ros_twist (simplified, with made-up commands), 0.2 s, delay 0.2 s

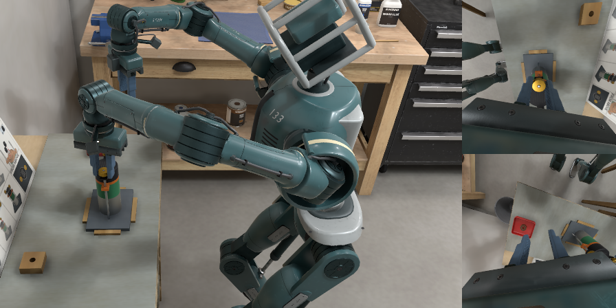R 491 -177 248, 0 0 -100, -53 85 0, 38. L 529 95 187, 1 0 -100, 96 -27 1, 25. Base. Camera 356 1043 988, -11 -78 -61, -99 8 7

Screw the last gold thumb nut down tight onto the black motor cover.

right_twist: {linear: {x: 0.000, y: 0.000, z: 0.000}, angular: {x: 0.00, y: 0.00, z: 0.00}}
right_gripper: {position: 0.038}
left_twist: {linear: {x: 0.000, y: 0.000, z: -0.003}, angular: {x: 0.00, y: 0.00, z: -2.07}}
left_gripper: {position: 0.021}
cmd_vel: {linear: {x: 0.000, y: 0.000}, angular: {z: 0.00}}
